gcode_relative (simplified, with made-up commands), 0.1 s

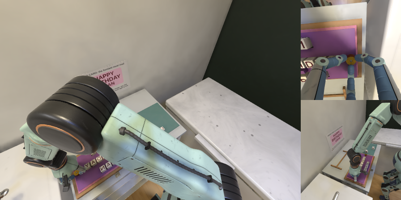R 365 371 871, 1 1 -100, 56 83 1, 24, tips 0 -20 145, 17 10 145, -17 10 145. Base. Camera 37 165 1544, 56 -39 -73, -57 -82 0

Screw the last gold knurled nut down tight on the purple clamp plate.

G91 G1 X0.0 Y0.0 Z0.0 A0.0 B0.0 C-9.8 S23.5
M100 (middle) -3.5 1.9 0.7
